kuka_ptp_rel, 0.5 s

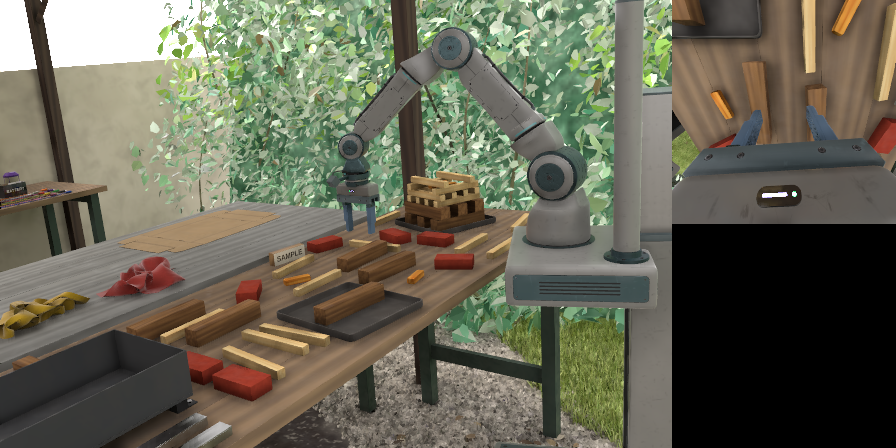R joints 17 33 12 103 -9 45 -67, 567 -66 133, 0 0 -100, 92 -39 0, 64. Torso joints 548. Base. Camera 65 1641 585, 31 -92 -24, -95 -29 -9

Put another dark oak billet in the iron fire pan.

PTP_REL {A1 9.34, A2 3.77, A3 -0.21, A4 -9.31, A5 -0.25, A6 5.64, A7 -12.24}
